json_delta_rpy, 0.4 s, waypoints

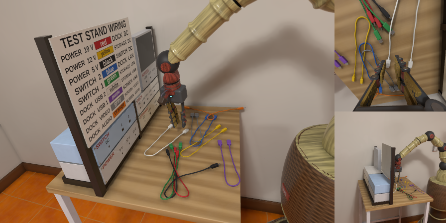R 589 -190 71, -7 -14 -99, 91 -42 0, 24. Base. Camera 515 573 549, 14 -87 -48, -99 -10 -10

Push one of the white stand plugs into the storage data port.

{"arm": {"position": {"x": -13.7, "y": -17.2, "z": -28.7}, "rotation": {"roll": -0.7, "pitch": 0.3, "yaw": -9.9}}, "base": {"forward": 0.6, "left": -0.1, "turn_left": 0.0}}
